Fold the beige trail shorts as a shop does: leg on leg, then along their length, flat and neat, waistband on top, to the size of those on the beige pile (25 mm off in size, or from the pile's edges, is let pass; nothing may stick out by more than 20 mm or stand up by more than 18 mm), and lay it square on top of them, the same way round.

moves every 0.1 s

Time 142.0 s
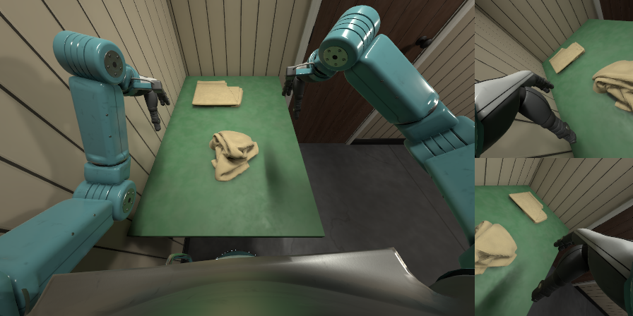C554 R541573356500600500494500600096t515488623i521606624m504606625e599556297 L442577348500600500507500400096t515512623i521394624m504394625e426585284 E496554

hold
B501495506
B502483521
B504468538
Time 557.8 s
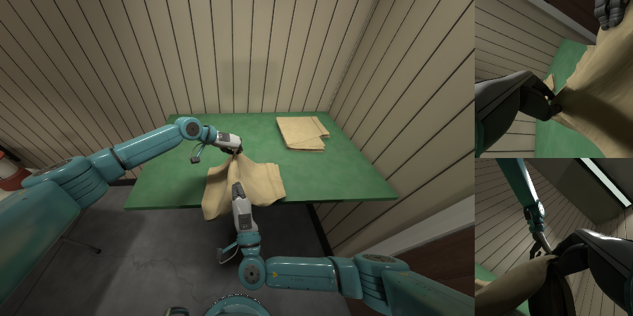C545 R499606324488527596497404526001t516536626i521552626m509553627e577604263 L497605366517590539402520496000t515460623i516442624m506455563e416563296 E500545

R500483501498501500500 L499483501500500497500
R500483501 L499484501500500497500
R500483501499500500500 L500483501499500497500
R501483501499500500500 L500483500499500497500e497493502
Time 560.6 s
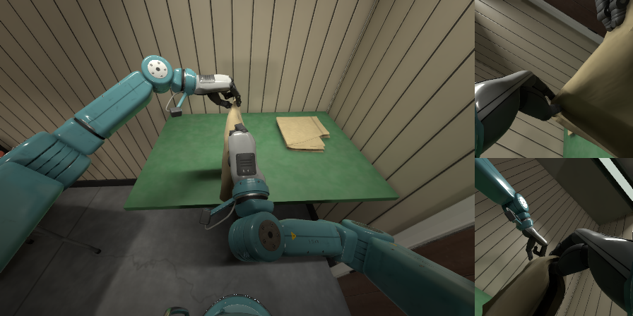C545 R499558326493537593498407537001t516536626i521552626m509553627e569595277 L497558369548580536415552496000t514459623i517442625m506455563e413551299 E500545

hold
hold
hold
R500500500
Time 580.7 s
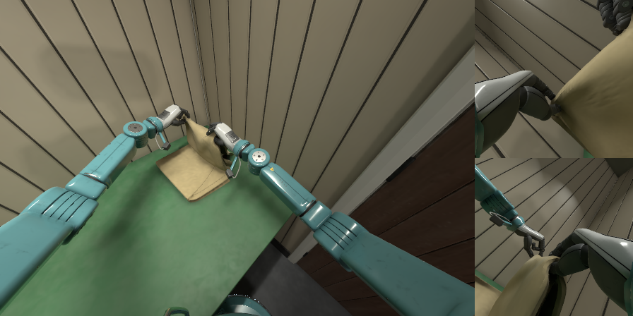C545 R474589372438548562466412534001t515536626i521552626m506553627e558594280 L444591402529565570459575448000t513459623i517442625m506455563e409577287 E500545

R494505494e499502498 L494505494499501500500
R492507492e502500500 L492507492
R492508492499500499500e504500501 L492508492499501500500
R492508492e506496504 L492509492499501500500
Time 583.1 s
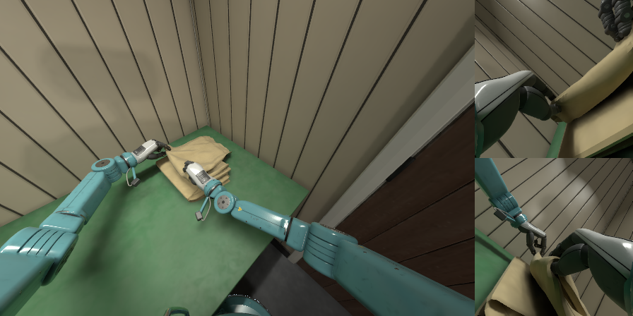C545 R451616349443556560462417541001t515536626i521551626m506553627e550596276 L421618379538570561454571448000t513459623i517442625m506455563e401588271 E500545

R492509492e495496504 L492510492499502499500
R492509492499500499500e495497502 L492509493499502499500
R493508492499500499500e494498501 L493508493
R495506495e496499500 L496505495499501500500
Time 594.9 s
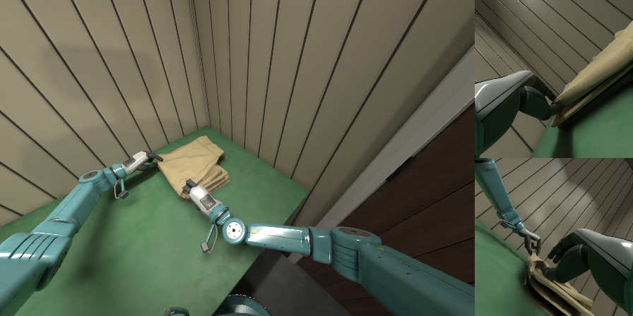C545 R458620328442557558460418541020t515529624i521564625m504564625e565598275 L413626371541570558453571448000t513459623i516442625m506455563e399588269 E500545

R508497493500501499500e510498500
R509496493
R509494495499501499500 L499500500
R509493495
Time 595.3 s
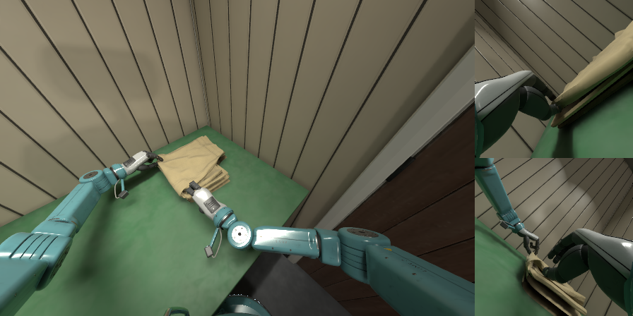C545 R461618325443558558459419542020t515529624i521564625m504564625e570598274 L413626371541570558453571448000t513459623i516442625m506455563e399588269 E500545

R509490496499501499500
R510490497499502499500
R510489497
R510490497
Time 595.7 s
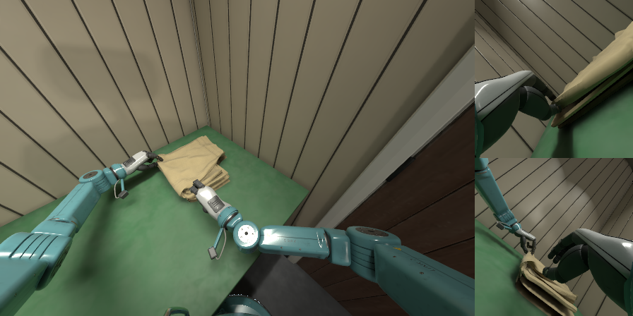C545 R466614323445560558459420544020t515529624i521564625m504564625e574597275 L412626371541570558453571448000t513459623i516442625m506455563e399588269 E500545

R506494498500501500500
hold
hold
hold
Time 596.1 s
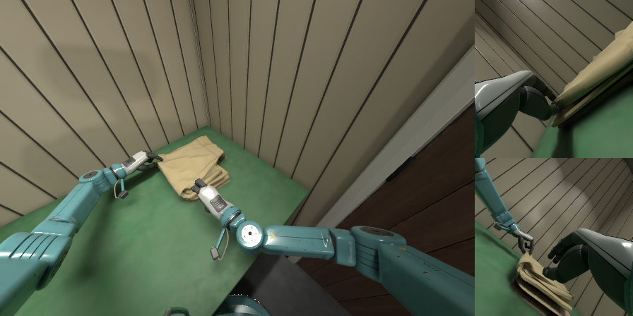C545 R467613322446560559459420544020t515529624i521564625m504564625e576596275 L412626371541570558453571448000t513459623i516442625m506455563e399588269 E500545

R500500500
L500500500t504481492i503521490m500500502
L500499500t503500499i501504498m500501507
L501499500t501513501i497492500m500500508
Lt501516501i494489500m500499507
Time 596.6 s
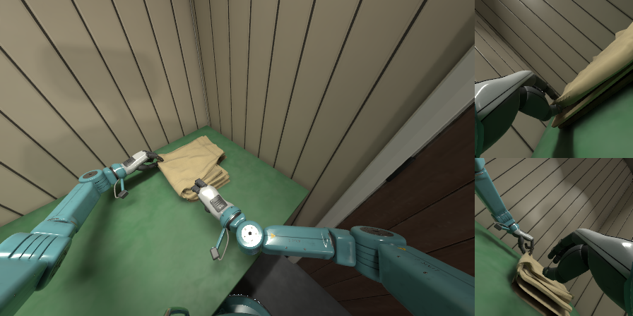C545 R467613322446560559459420544020t515529624i521564625m504564625e576596275 L413626371541570558453571447000t514462623i519442625m506456568e399588269 E500545

Lt501515501i495489500m500500506
Lt501511501i498494500m500500502
L500500500t500510501i499499500m500500501
L500501500t500509501m500501501
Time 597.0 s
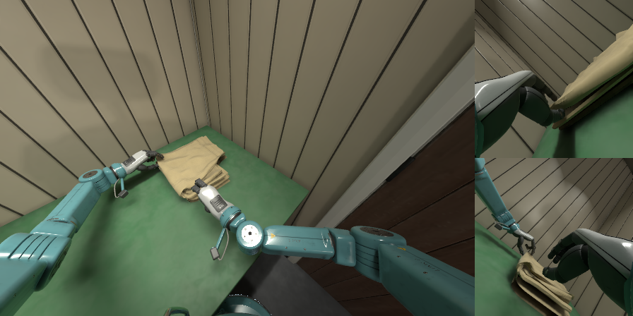C545 R467613322446560559459420544020t515529624i521564625m504564625e576596275 L413625372541570558453571448014t516472623i515431625m506455573e398588269 E500545

Lt499509501m500501501
Lt499508502
Lm500500501
hold
L499503499
L497503497
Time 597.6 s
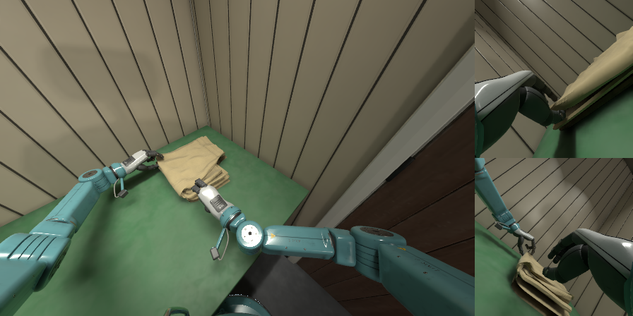C545 R467613322446560559459420544020t515529624i521564625m504564625e576596275 L413625371541570558453571448014t515473624i515432625m507456574e398588269 E500545

L496502496
L496502495t499508502
L496499495t500500501
L495499494t500495499
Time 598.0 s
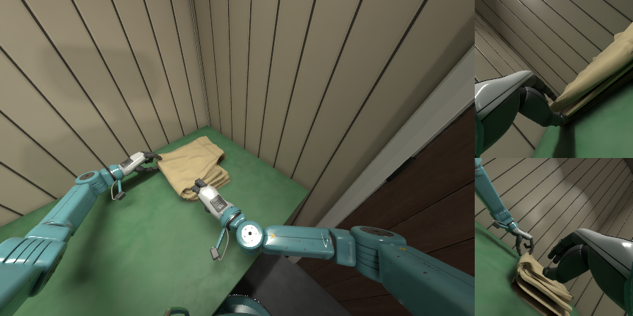C545 R467613322446560559459420544020t515529624i521564625m504564625e576596274 L411625369541570558453571447021t514480626i515432625m507456574e397589267 E500545

L494499494t501494499
L494499495t500495499
L495499495
L496499494
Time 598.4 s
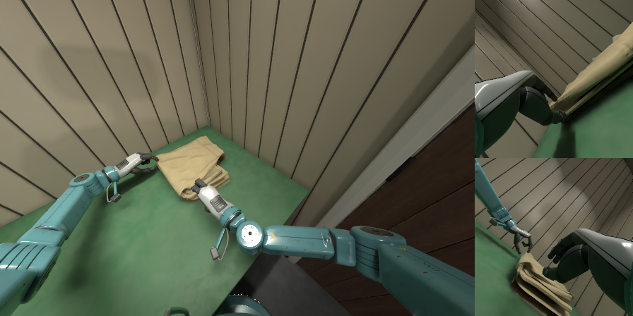C545 R467613322446560559459420544020t515529624i521564625m504564625e576596275 L408625367541570558453571447015t515474625i515432625m507456574e395589264 E500545

L496498494499500501500
L495496495
L495495494499500501500e490496492
L496493494499500501500
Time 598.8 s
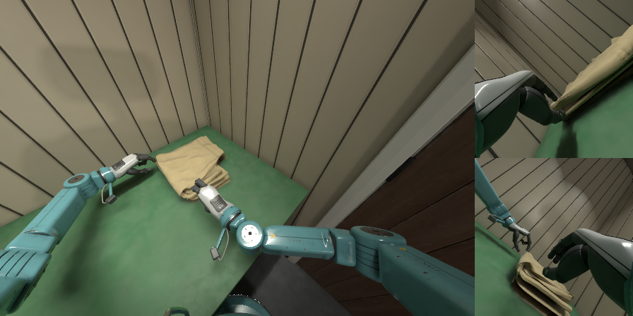C545 R467613322446560559459420544020t515529624i521564625m504564625e576596274 L406624364540572557452570447015t515474625i515432625m507456574e392588261 E500545

L496492494499500501500
L496492493499500501500
L496491493499500501500
L495491493499500501500
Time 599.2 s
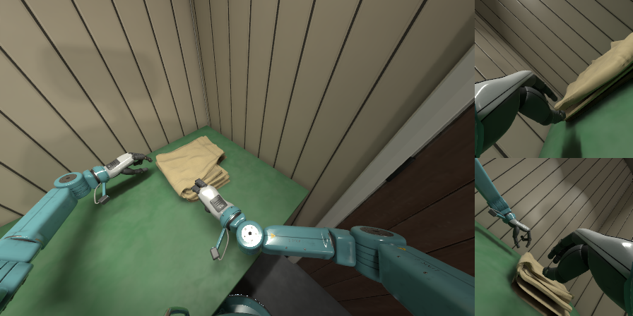C545 R467613322446560559459420544020t515529624i521564625m504564625e576596274 L405620362539573556451568445015t515474625i515432625m507456574e388587257 E500545

L496491494
L497494496
hold
hold
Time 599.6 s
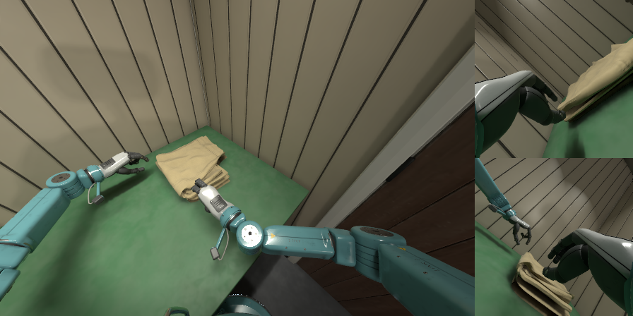C545 R467613322446560559459420544020t515529624i521564625m504564625e576596274 L403618360539574556450567445015t515474625i515432625m507456574e386586254 E500545

hold
R494498505496500496500t500503500i500496500m500495500
R489496509493499493500
R486495510491499492500t500503500i500496500m500495500
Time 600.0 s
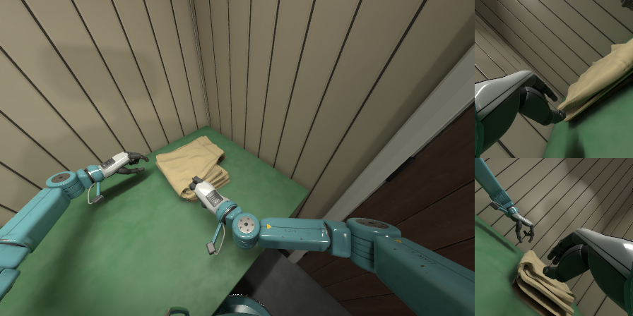C545 R464612325449567554454426549014t516531624i521561625m504560625e574594278 L403618360539574556451567445015t515474625i515432625m507456574e386586254 E500545

R487497510491500492500t500503500i500496500m500495500e486480525
R487497510492500492500t500503500i500496500m500495500
R487498510492499491500t500503500i500496500m500495500
R487498510491499491500t499503500i500496500m500495500
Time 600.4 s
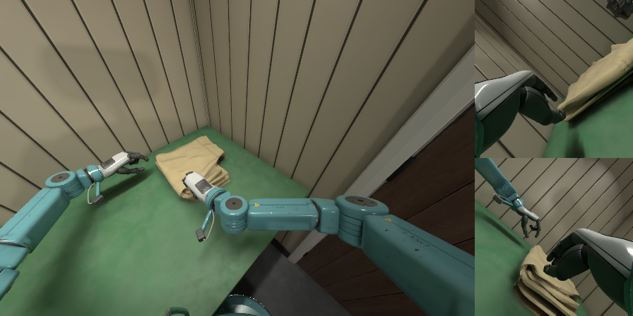C545 R459611329458579545445439557006t516535624i521557625m504555626e567585288 L403617360539574556451567445015t515474625i515432625m507456574e386586254 E500545

R487498510491500492500t499503500i500496500m500495500
R486498510491500492500t500503500i500495500
R486499510491499492500t500504500i500495500
R486499510492499492500
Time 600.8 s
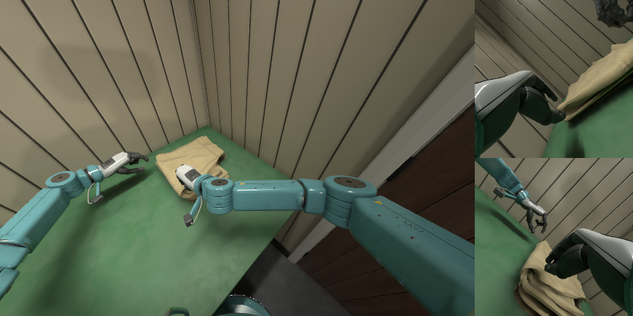C545 R454611333468588534439453564000t515538624i521552626m504551626e559576294 L403617360539574556450567445015t515474625i515432625m507456574e386585254 E500545

R486500511492500493500t500504501
R484501512492500493500t500504501
R483502512493499493500t500502500
R483502512493499493500t501508497i500494498m500497499e471478504
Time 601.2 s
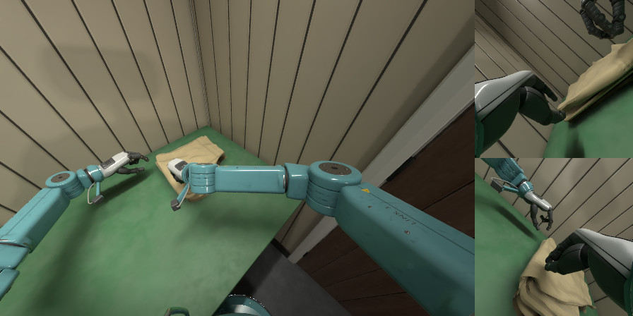C545 R447612337477595523434467567000t515540625i521551626m504551625e548568298 L403617360539574556450567445015t515474625i515432625m507456574e386586254 E500545

R484503512493500493500t501508496
R486503511493500493500t500503499i500497499m500499500
R488504509492500492500i499497499
R490504508493500493500t500503499
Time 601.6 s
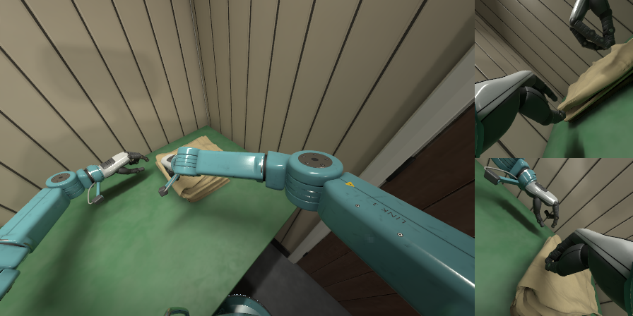C545 R442614341488599513431483570000t515541625i521551626m504549625e535560297 L403618360539574556450567445015t515474625i515432625m507456574e386586254 E500545

R492505506493499494500m500500499
R496505503496499496500t501503499
R498506501t501503499
R499509501t501504499
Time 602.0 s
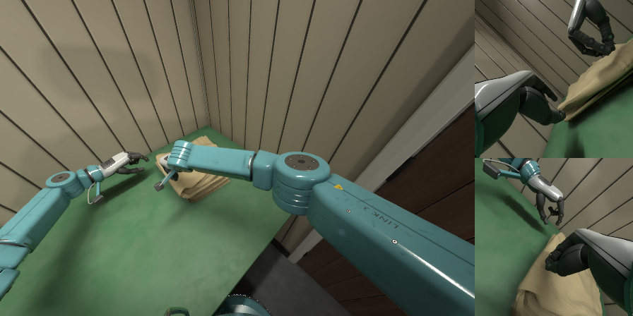C545 R440616342493599508430489570000t515541624i521551626m504549625e528559294 L403617360539574556450567445015t515474625i515432625m507456574e386586254 E500545

R499511501
R499511501
R500510500
R500507500
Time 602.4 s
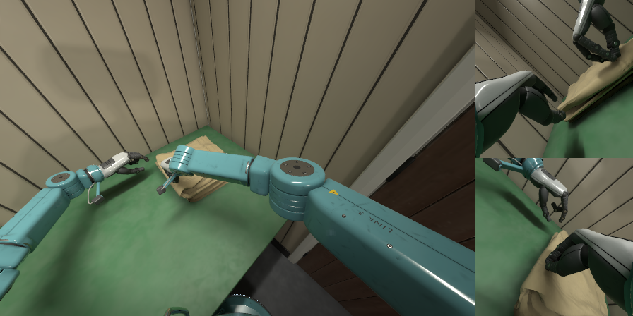C545 R440621343493599508430489570000t515541624i521551626m504550625e526561293 L403617360539574556451567445015t515474625i515432625m507456574e386586254 E500545

R500505500
R501503499t501508497i499492497m500496499
R503502498t503520491i498484493m501492497
R505501496t504530485i497477489m501489495
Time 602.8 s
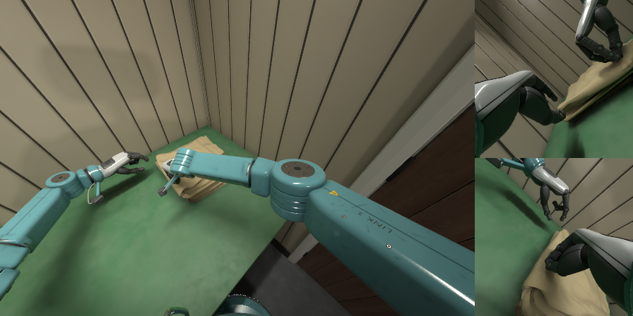C545 R441622342493599508430489570000t515543624i523548625m504547624e527562293 L403617360539574556450567445015t515474625i515432625m507456574e386586254 E500545

R506501494t504530485m501490495
R507501493
R508500492e513508503
R509500491
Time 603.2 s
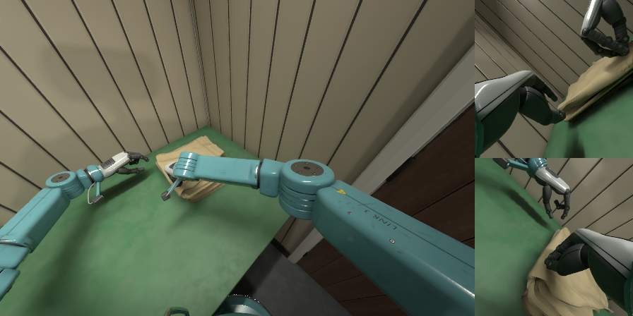C545 R444622339493599508430489570000t514544623i522547625m506547625e532564295 L403618360539574556451567445015t515474625i515432625m507456574e386586254 E500545

R509500491
R509501491m499490494
R509500491
R508500491
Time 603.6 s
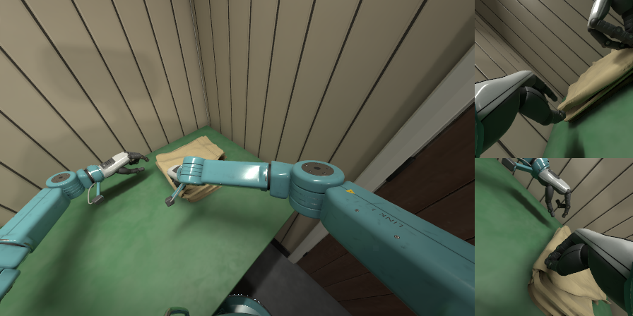C545 R448622335492599508430489570000t514545623i522547625m505547625e538566296 L403618360539574556451567445015t515474625i515432625m507456574e386586254 E500545

R508500492
R508500492
R508500492
R509500492
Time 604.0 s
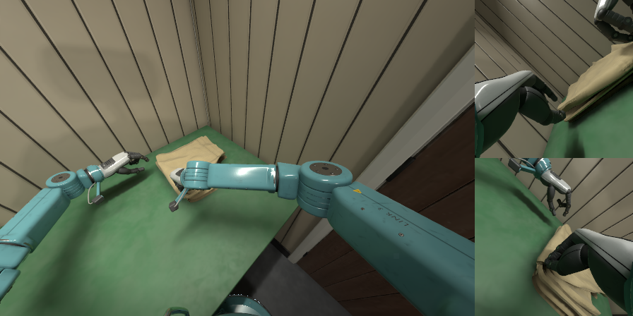C545 R451622332493599508430489570000t514545623i522547625m505547625e543567297 L403618360539574556451567445015t515474625i515432625m507456574e386586254 E500545

R508500492
R508500492
R508500492
R508500492
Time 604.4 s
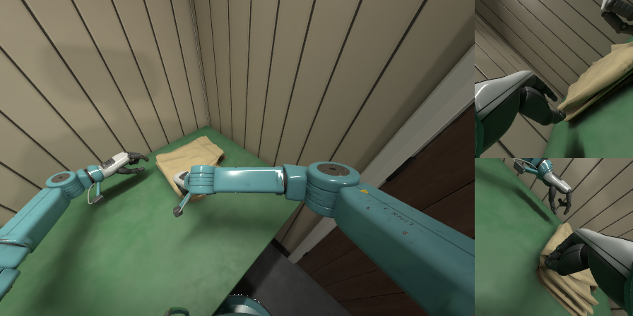C545 R455622328493599508430489570000t514545623i522547625m505547625e547568297 L403618360539574556451567445015t515474625i515432625m507456574e386586254 E500545

R507501493
R506501494t503510496i498495497m499499498
R506500494t502508497i498495498m499500499
R507498496t501505498i499497499m499501500e507497502
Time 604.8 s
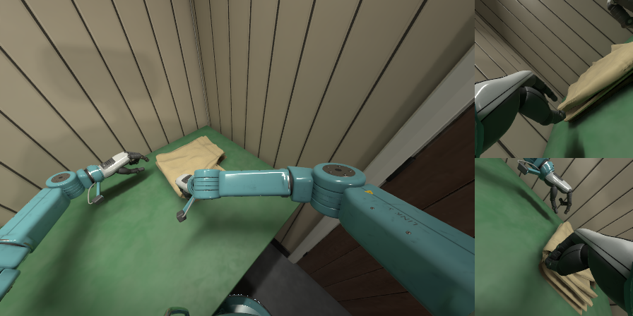C545 R457622325493599508430489570000t514545623i521551626m504548624e551569297 L403618360539574556451567445015t515474625i515432625m507456574e386586254 E500545

R508497499t502509496i500492497m500499499e507495503
R509495501t501500499i501497499m500501501
R510493503t500498500i500500499m500502501
R512490506t500499500i499500500
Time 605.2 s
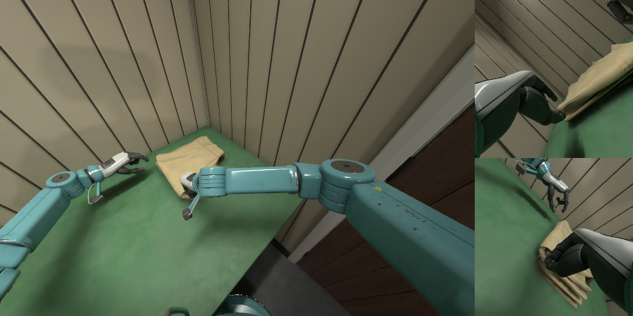C545 R461620326493599508430489570000t514543623i523550625m504549625e555567299 L403618360539574556451567445015t515474625i515432625m507456574e386586255 E500545

R513489508
R513489509
R512489508
R508493505
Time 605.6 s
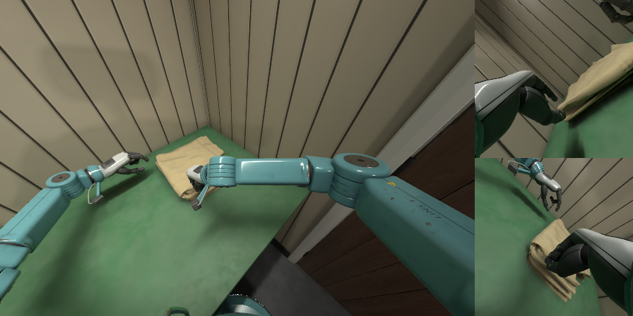C545 R467615330493599508430489570000t514543623i522551626m504550625e560564300 L403618360539574556451567445015t515474625i515432625m507456574e386586254 E500545

R503497502
R500500501m500500499
Rm500499499
R500500502
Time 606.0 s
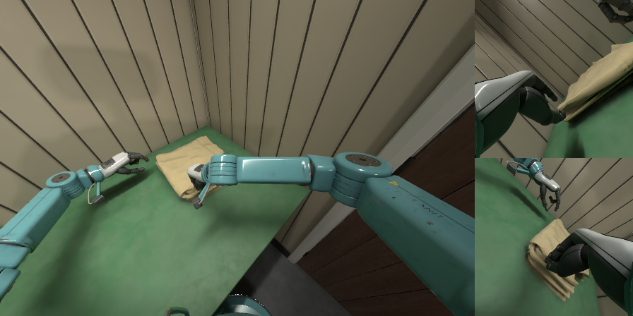C545 R467615330493599508430489570000t514543623i522551626m504550625e561564300 L403618360539574556451567445015t515474625i515432625m507456574e386586254 E500545

R500499511500502500500
R500497521500503501500
R501497525501503501500i500498499
R501498525501503501500
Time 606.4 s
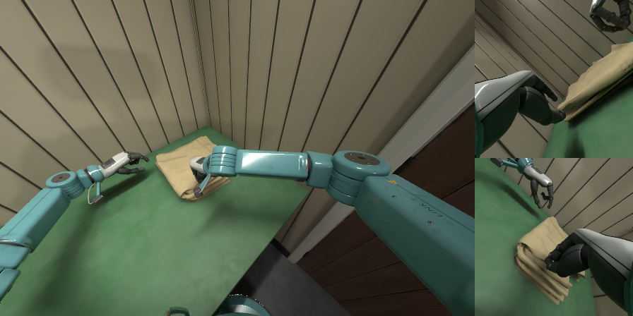C545 R467614338492599509433488573000t514543623i522550626m503550625e559563300 L403618360539574556450567445015t515474625i515432625m507456574e386586254 E500545

R502499523501503501500e495495502
R502499521501503501500
R503499520501503501500
R504500518501503501500
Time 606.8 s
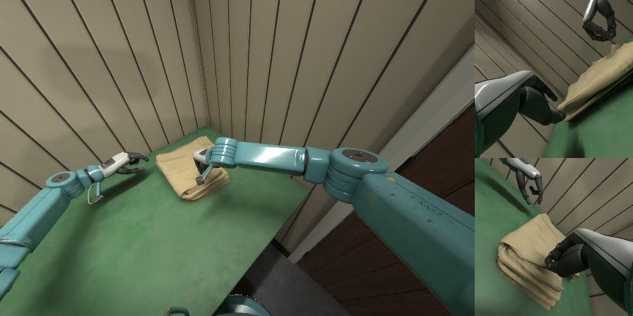C545 R468613348491599510436487576000t514543623i523551625m503550625e557561301 L403618360539574556451567445015t515474625i515432625m507456574e386586254 E500545

R506501517501503500500
R506502517501503500500
R506503516501503501500
R507504515502503501500
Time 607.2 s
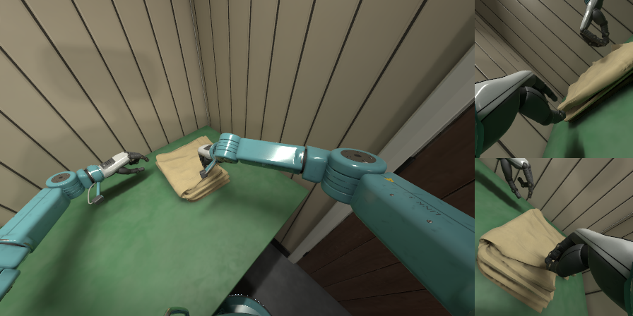C545 R471614354491599512439485578000t514543623i523551625m503550625e557562301 L403618360539574556450567445015t515474625i515432625m507456574e386586254 E500545

R507504514502503501500
R507505513501503501500
R505505510501503501500
R503505506
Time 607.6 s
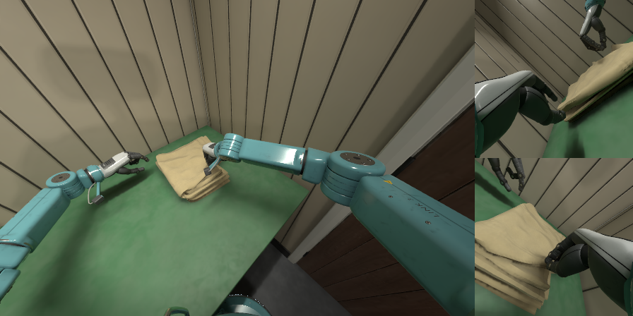C545 R473616360490599514443483580000t514543623i523551625m503550625e557563300 L403618360539574556450567445015t515474625i515432625m507456574e386586254 E500545

R502506503501501500500
R501507501
R501507499
R502507498t501501500
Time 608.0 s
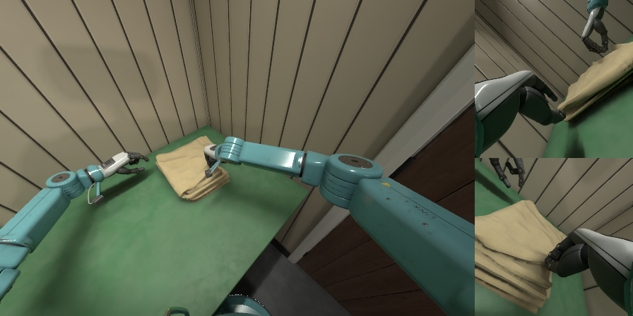C545 R474619360490598515443482581000t514543623i523551625m503550625e557565300 L403618360539574556451567445015t515474625i515432625m507456574e386586254 E500545

R503507498
R503506498
R503505498
R503504498
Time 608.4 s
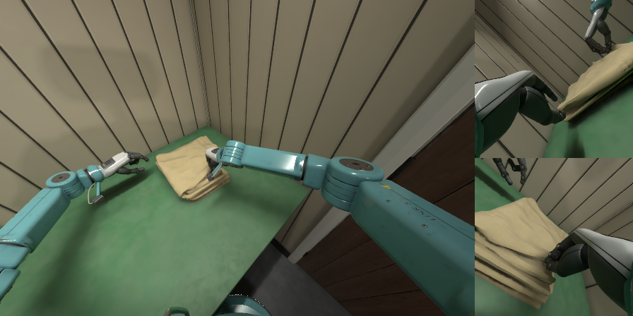C545 R475622359490598515443482581000t514543623i523551626m503550625e558566299 L403618360539574556451567445015t515474625i515432625m507456574e386586254 E500545

R504503497e505498501
R505501496i499498499
R505500496t501506498i498492498m501495499
R505501494t503518493i497485494m501491497
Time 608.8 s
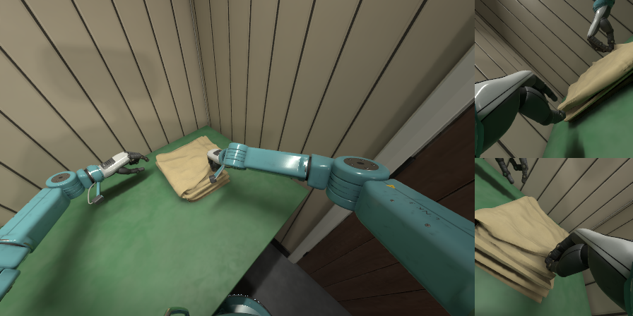C545 R477622357490598515443482581000t514543623i522550625m504549625e560566299 L403618360539574556451567445015t515474625i515432625m507456574e386586254 E500545

R506501493t505528485i497478489m501487494
R507500494t505529486i496478489
R506500494m501489494
R506500493
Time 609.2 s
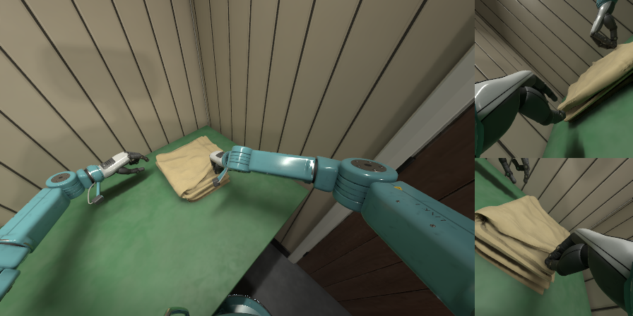C545 R480622354490598515443482581000t514546623i522548625m505548626e564567299 L403618360539574556451567445015t515474625i515432625m507456574e386586254 E500545

R506500493
R507500494
R507501494t506526486m501488493
R507501493
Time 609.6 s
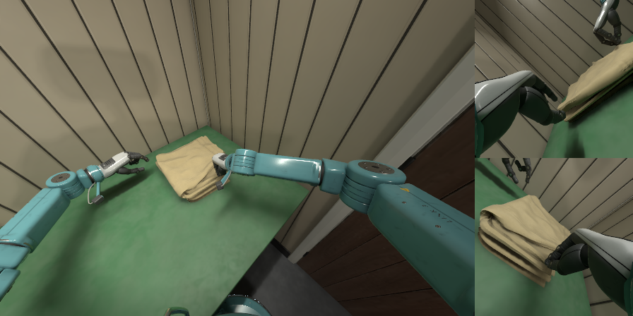C545 R483622352490598515443482581000t513547622i522547624m504548626e568567298 L403618360539574556451567445015t515474625i515432625m507456574e386586254 E500545

R507500493
R506500493
R506500494
R506500494
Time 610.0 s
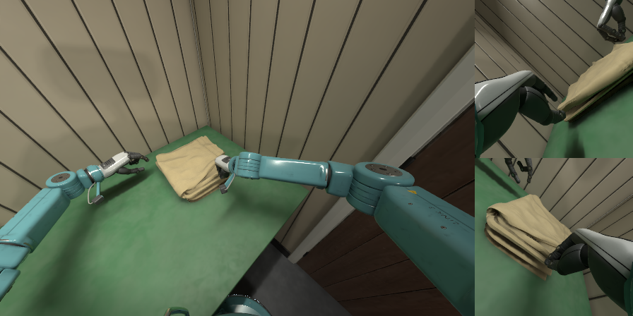C545 R485622349490598515443482581000t513546623i522547624m505548626e572568297 L403618360539574556451567445015t515474625i515432625m507456574e386586254 E500545

R505500495
R505500496t502497501i499503500m500502499
R505499496501501501500t501495501i500504501m499503500
R505498496503502502500t501497501i500502501m499502500
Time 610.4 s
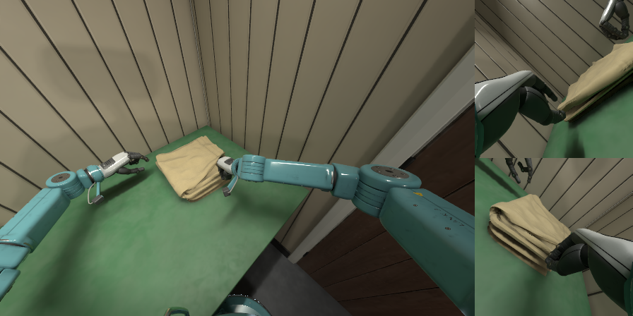C545 R488622347489598516444481581000t513544623i522551626m504551626e575569296 L403618360539574556451567445015t515474625i515432625m507456574e386586254 E500545

R505495497504503503500t501506497i500494498m499498499
R504492498504503503500t501500500i500497500m499500500
R505490499504502502500
R505489499504502502500t500499500
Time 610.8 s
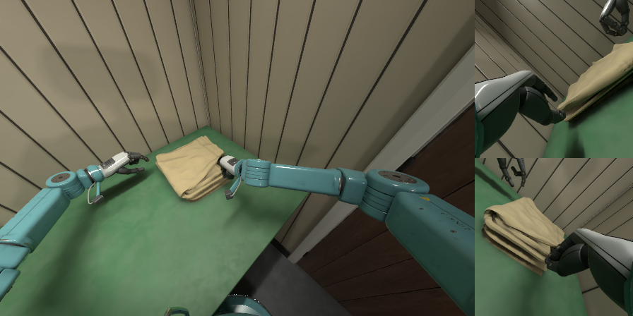C545 R490618346486597522448474581000t513544623i522550626m503551626e578571294 L403618360539574556451567445015t515474625i515432625m507456574e386586254 E500545

R505488499504502503500t500499500i500499500e508498499
R505489500503502503500
R502493500502502501500m501499500
R500497500501501500500
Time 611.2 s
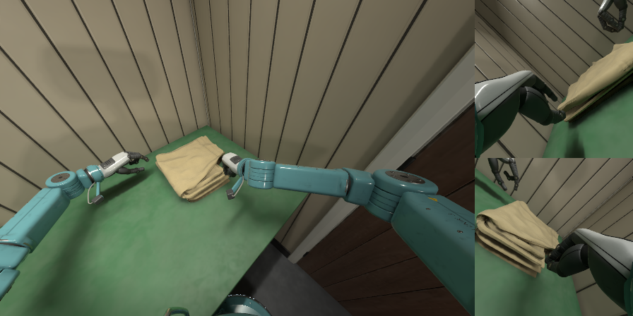C545 R491614346484595527451469582000t513543623i523551626m503551626e581570294 L403617360539574556451567445015t515474625i515432625m507456574e386586254 E500545

Rt501501499
Rm500499499
R499500501
R491500506499499499500
R481500512497499499500
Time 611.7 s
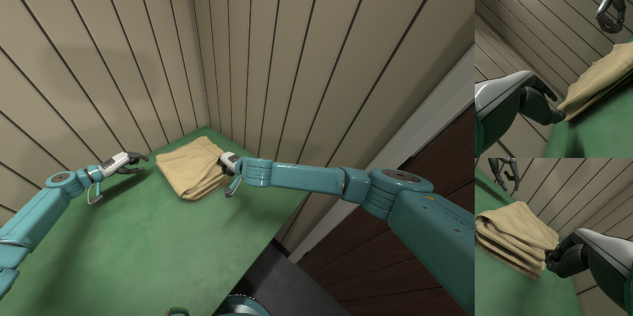C545 R488614348485596526450470582000t513543622i523551626m503550625e579570295 L403617360539574556450567445015t515474625i515432625m507456574e386586254 E500545

R477501514497499498500
R478501513497499498500t501501500i500499499
R480501512497499498500
R482501511497499498500
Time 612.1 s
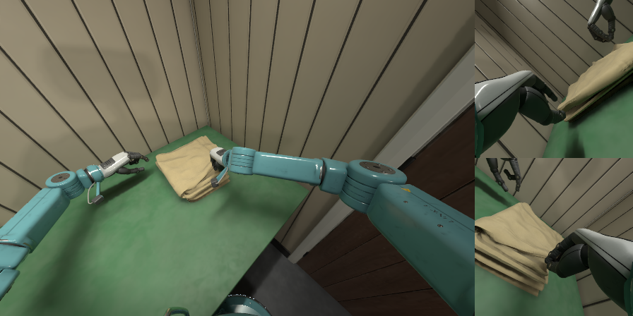C545 R479615353488597521449476582000t514543622i523551625m503550625e568567298 L403617360539574556450567445015t515474625i515432625m507456574e386586254 E500545

R484502509497499498500
R487502508497499498500i499498500m501499499
R491502505497499498500
R494502503497499499500
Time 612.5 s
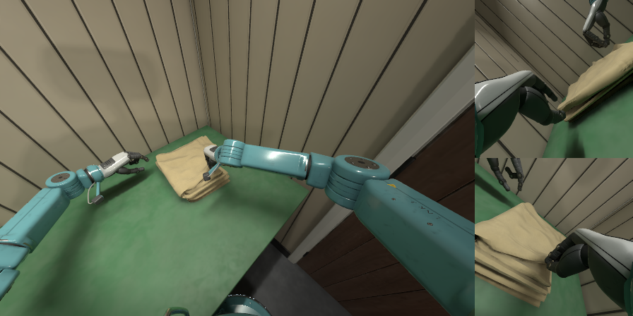C545 R474616356490598516447482583000t514543622i522551626m504550625e560565300 L403617360539574556450567445015t515474625i515432625m507456574e386586254 E500545

R497504501498500499500
R499505500e497499500
R500508499e499501499
R500509500e499503499
